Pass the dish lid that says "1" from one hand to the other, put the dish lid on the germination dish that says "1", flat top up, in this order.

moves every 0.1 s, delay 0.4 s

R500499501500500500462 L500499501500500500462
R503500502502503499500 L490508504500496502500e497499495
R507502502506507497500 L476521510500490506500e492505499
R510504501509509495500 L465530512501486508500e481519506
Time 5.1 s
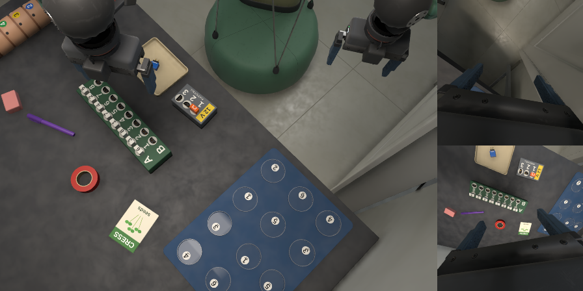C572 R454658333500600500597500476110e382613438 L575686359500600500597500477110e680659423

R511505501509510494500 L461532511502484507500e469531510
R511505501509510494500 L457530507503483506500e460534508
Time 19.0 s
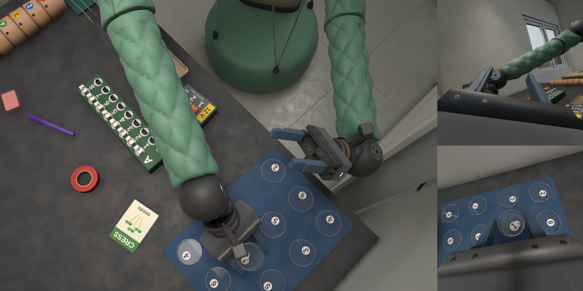C572 R517709257545577454428500431058e452629398 L528667305415449493468542585072e578691437

R497502504493500491500
R498504504496500495500
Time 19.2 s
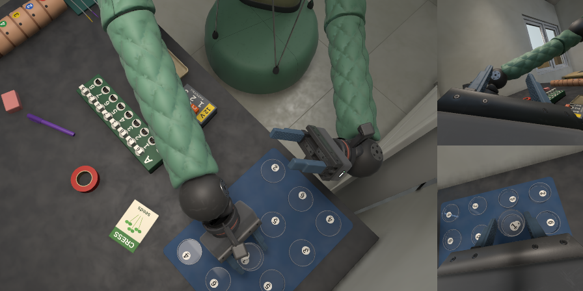C572 R517710257545577454428500431058e452629398 L528667305415449493468541585072e578691437

R499505503498500498500
R501504502
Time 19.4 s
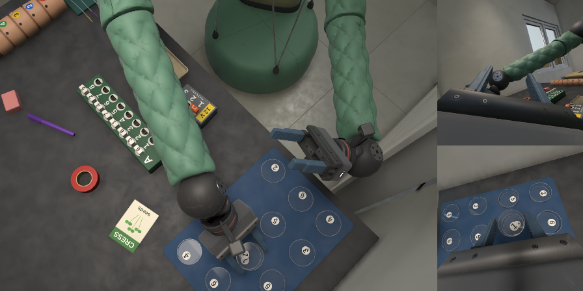C572 R517710258547574452428501431058e450632400 L528667305415448493468541585072e578691437

R501505502
R502501500
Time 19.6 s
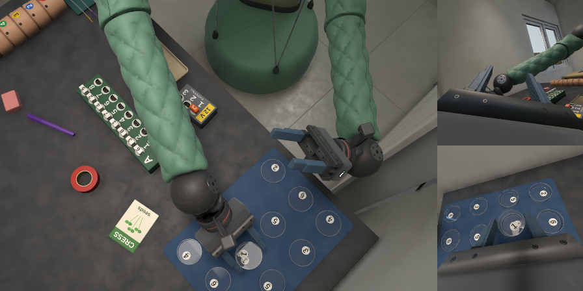C572 R517712258553567448428503431058e449636403 L528667305415449493468542585072e578691437

R502499499501500502500
R502499499504500505500
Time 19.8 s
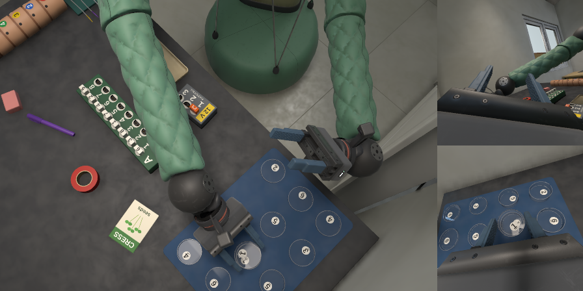C572 R516713258554565447428503430058e450638404 L528667305415449493468542585072e578691437

R501500500507500507500
R500501502509500508500
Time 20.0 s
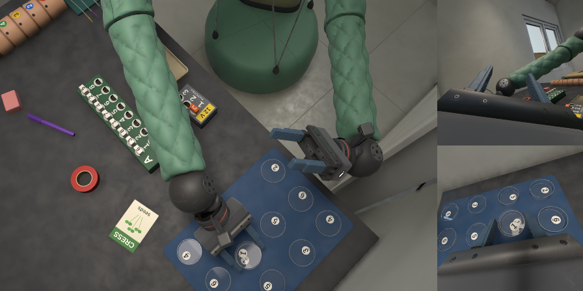C572 R517715259554565447428503430058e451639404 L528667305415449493468542585072e578691437

R500501502509500508500
hold
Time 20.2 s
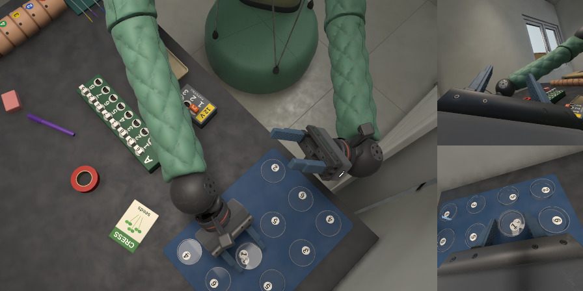C572 R517716258554566447428503430058e453638403 L528667305415449493468542585072e578691437

R500498503502500502500
hold
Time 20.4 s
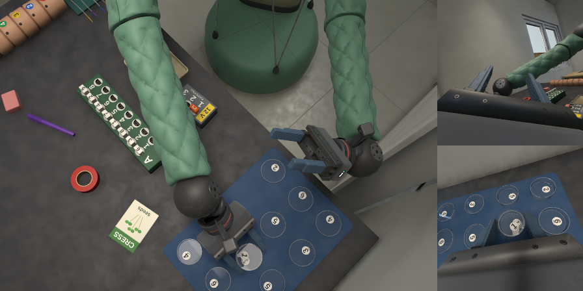C572 R517716258552569449428502430058e455636401 L528667305415449493468542585072e578691437

L499498501
R499498502500500500514
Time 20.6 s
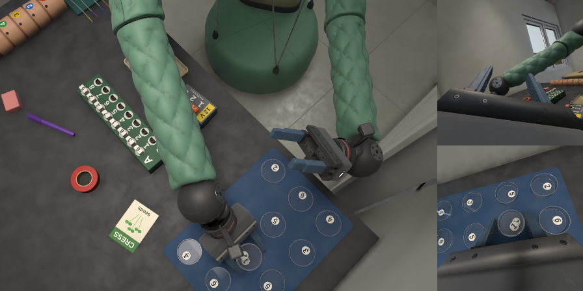C572 R517717258548575454428503431058e458632398 L528667305415449493468542585072e578691437

hold
hold
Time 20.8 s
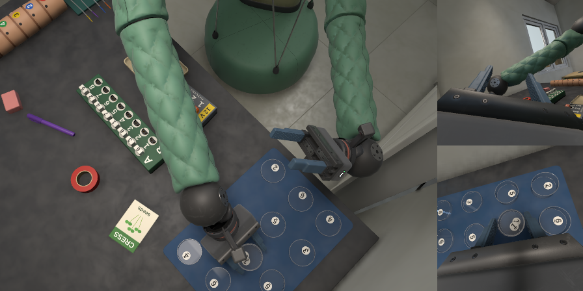C572 R518717257545578456428503431058e459632397 L528667305415448493468541585072e578691437

hold
R499493503
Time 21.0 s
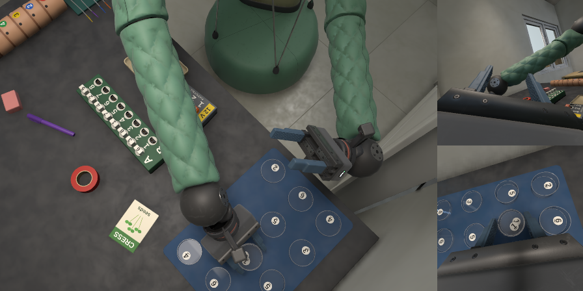C572 R518717257545578457428503430058e459631397 L528667305415448493468541585072e578691437

R499485503
R499475502
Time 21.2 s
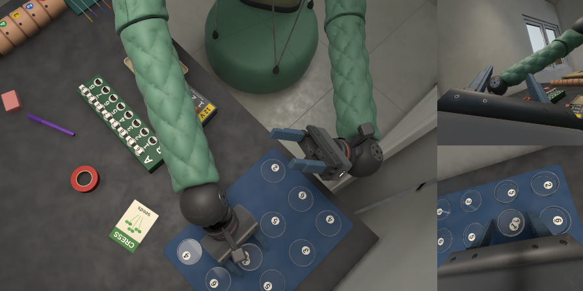C572 R518718257545578457428503430072e460632397 L528667305415449493468542585072e578691437

R499464502e493485494
R500459502e490482493
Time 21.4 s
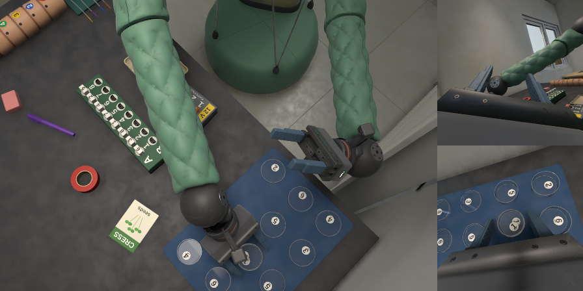C572 R518718257546578457428503430072e460632397 L528667305415449493468541585072e578691437

R499457501
R501461502
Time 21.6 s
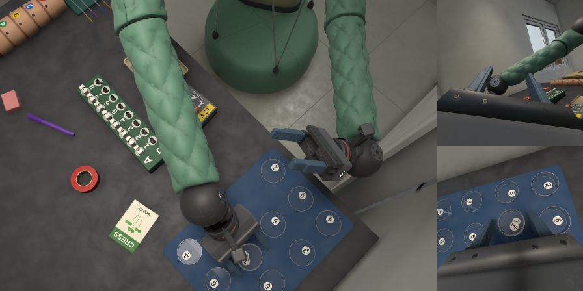C572 R518716258545578457428503430072e458631397 L528667305415448493468541585072e578691437

R500475502
R500489502
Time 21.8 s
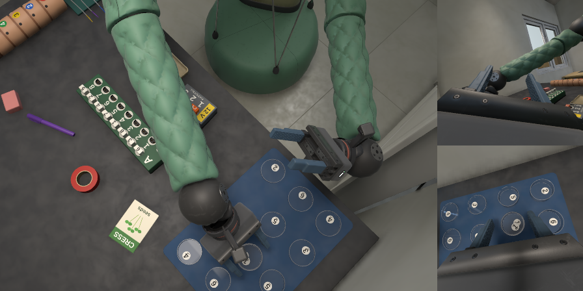C572 R518712257545578457428503431072e453628397 L528667305415449493468542585072e578691437

hold
hold
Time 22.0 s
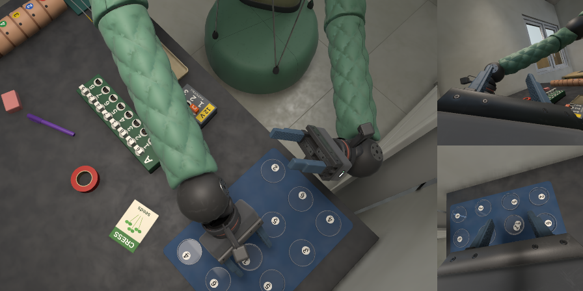C572 R518701257545578456428503431072e448624396 L528667305415449493468542585072e578691437

hold
hold
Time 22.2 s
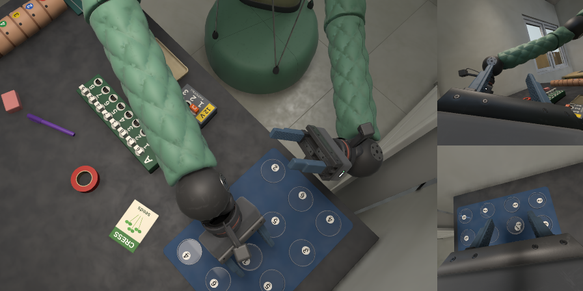C572 R518695257545578456428503431072e445622396 L528667305415449493468542585072e578691437

R499497502
R498497503
hold
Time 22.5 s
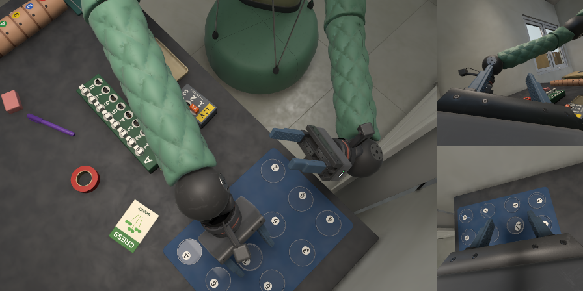C572 R518695257545578457428503431072e445622396 L528667305415449493468541585072e578691437

R500497502
hold
hold
